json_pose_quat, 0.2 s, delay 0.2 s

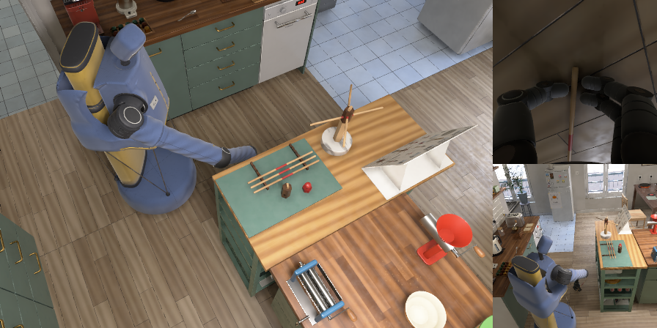R 640 76 2, 0 -1 -100, 2 100 -1, 19, tips 0 -21 159, 15 20 160, -15 20 160. Base. Camera 643 -1228 2419, 0 50 -86, 100 5 3
{"arm": {"position": [0.640, 0.076, 0.002], "rotation": [0.001, -0.012, -1.000, 0.003], "gripper": 0.019, "thumb": [0.000, -0.021, 0.159], "index": [0.015, 0.020, 0.160], "middle": [-0.015, 0.020, 0.160]}, "base": [0.000, 0.000, 0.000]}

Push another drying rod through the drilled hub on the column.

{"arm": {"rotation": [0.000, -0.012, -1.000, 0.003], "gripper": 0.008, "thumb": [0.000, -0.015, 0.159], "index": [0.015, 0.015, 0.160], "middle": [-0.015, 0.015, 0.160]}}
